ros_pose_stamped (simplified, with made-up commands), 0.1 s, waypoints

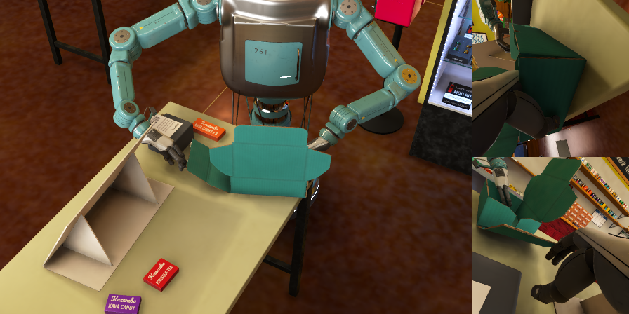R 580 -283 54, 15 42 -90, 59 69 42, 50, tips 15 14 124, 21 79 125, 4 79 125. L 587 128 27, 65 0 -76, 0 100 0, 8, tips 13 -38 121, 21 -59 124, 3 -62 125. Base. Camera 1859 26 1385, -70 -7 -71, -9 100 -1
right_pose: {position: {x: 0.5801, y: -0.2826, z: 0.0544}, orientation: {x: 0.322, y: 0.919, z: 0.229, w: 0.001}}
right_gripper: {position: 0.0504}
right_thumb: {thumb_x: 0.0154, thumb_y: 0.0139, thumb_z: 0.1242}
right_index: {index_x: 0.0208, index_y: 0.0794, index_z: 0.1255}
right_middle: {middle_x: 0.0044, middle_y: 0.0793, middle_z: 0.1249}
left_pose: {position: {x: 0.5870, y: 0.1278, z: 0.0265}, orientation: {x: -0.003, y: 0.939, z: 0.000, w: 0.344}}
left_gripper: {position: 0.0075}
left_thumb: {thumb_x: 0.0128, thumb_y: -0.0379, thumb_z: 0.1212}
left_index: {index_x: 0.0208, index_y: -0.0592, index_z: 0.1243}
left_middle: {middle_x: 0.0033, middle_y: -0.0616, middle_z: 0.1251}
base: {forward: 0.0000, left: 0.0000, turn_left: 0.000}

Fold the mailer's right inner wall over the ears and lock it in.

right_pose: {position: {x: 0.5798, y: -0.2637, z: 0.0665}, orientation: {x: 0.322, y: 0.919, z: 0.229, w: 0.001}}
right_gripper: {position: 0.0502}
right_thumb: {thumb_x: 0.0153, thumb_y: 0.0132, thumb_z: 0.1241}
right_index: {index_x: 0.0207, index_y: 0.0795, index_z: 0.1255}
right_middle: {middle_x: 0.0044, middle_y: 0.0786, middle_z: 0.1250}
left_pose: {position: {x: 0.5882, y: 0.1297, z: 0.0220}, orientation: {x: -0.002, y: 0.937, z: 0.000, w: 0.349}}
left_gripper: {position: 0.0000}
left_thumb: {thumb_x: 0.0136, thumb_y: -0.0414, thumb_z: 0.1199}
left_index: {index_x: 0.0213, index_y: -0.0562, index_z: 0.1238}
left_middle: {middle_x: 0.0031, middle_y: -0.0611, middle_z: 0.1252}
base: {forward: -0.0004, left: -0.0004, turn_left: -0.001}
